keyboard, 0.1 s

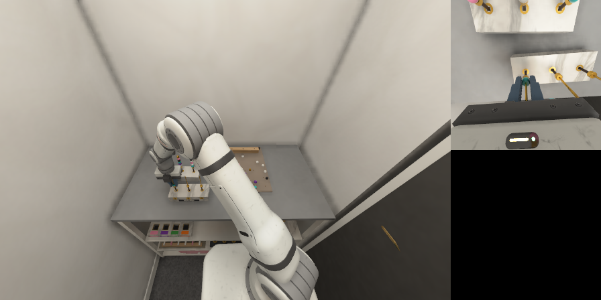R -265 659 440, 0 100 1, 100 0 3, 15. Base. Camera 1617, 0 69 72, 100 0 0

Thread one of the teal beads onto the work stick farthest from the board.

> x2
